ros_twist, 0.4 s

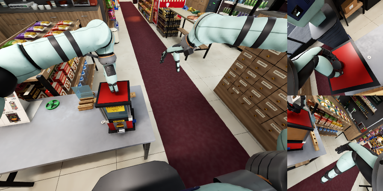R 510 -233 382, 0 0 -100, 87 50 0, 81, tips 13 -10 103, 18 89 104, 3 90 105. L 477 46 330, 35 9 -93, 90 23 36, 27, tips 12 -19 104, 18 -59 105, 3 -59 105. Base. Head -12 45. Camera 109 -18 666, 64 -15 -76, -21 -98 1

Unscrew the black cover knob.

right_twist: {linear: {x: 0.000, y: 0.000, z: 0.000}, angular: {x: 0.00, y: 0.00, z: 0.00}}
right_gripper: {position: 0.081}
right_thumb: {thumb_x: 0.000, thumb_y: 0.000, thumb_z: 0.000}
right_index: {index_x: 0.000, index_y: 0.000, index_z: 0.000}
right_middle: {middle_x: 0.000, middle_y: 0.000, middle_z: 0.000}
left_twist: {linear: {x: 0.003, y: -0.003, z: 0.001}, angular: {x: 0.01, y: 0.00, z: 2.18}}
left_gripper: {position: 0.012}
left_thumb: {thumb_x: 0.000, thumb_y: 0.000, thumb_z: 0.000}
left_index: {index_x: 0.000, index_y: 0.000, index_z: 0.000}
left_middle: {middle_x: 0.000, middle_y: 0.000, middle_z: 0.000}
cmd_vel: {linear: {x: 0.000, y: 0.000}, angular: {z: 0.000}}
head: {pan: 0.00, tilt: 0.00}
